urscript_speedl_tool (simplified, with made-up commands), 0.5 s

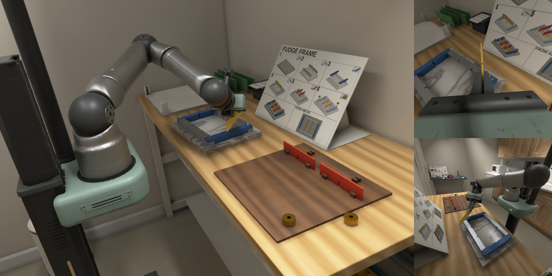R 56 399 1081, 31 55 78, 93 0 -36, 3. Camera 513, -5 42 91, 99 12 0

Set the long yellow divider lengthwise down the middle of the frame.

speedl(in_tool([0.027, -0.181, 0.077, 1.07, 0.00, -0.71]), a=5)
rq_move(255)
